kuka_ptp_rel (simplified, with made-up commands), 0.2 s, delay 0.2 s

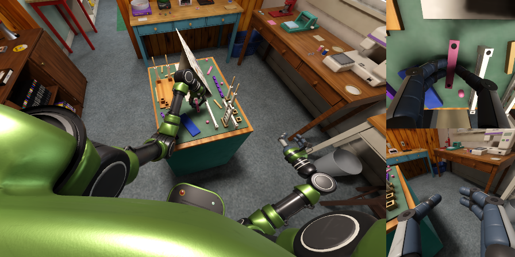R joints 41 -13 123 74 -84 32, 518 -356 135, 96 -7 -27, -7 -100 2, 34, tips 0 -26 145, 12 25 146, -12 25 146. L joints 0 25 92 35 -94 127, 631 158 62, 1 -1 -100, 46 -89 1, 12, tips 0 15 144, 12 -13 146, -12 -14 146. Torso joints 527. Base. Camera 96 19 735, 47 15 -87, 30 -96 0

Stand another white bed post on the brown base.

R: PTP_REL {A1 -6.10, A2 3.20, A3 -1.93, A4 -0.86, A5 -1.10, A6 2.53}
R: GRIP(33.6)
L: PTP_REL {A1 2.62, A2 -4.69, A3 9.01, A4 1.97, A5 -1.41, A6 -9.06}
L: GRIP(0.0)
